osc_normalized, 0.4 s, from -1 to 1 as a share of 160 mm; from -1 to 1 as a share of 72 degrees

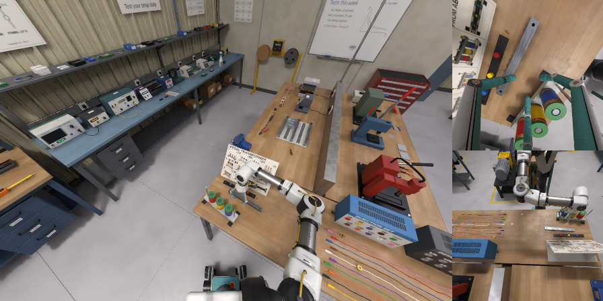R 540 -114 128, -1 0 -100, -81 59 1, 59, tips 0 -36 200, 31 18 200, -31 18 200. Base. Camera 58 -9 1137, 68 -1 -73, -2 -100 0

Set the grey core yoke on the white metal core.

[0.127, -0.171, -0.302, 0.003, -0.002, 0.023, 0.32, 0.000, 0.000, 0.000, 0.000, 0.000, 0.000, 0.000, 0.000, 0.000, 0.000, 0.000, 0.000]
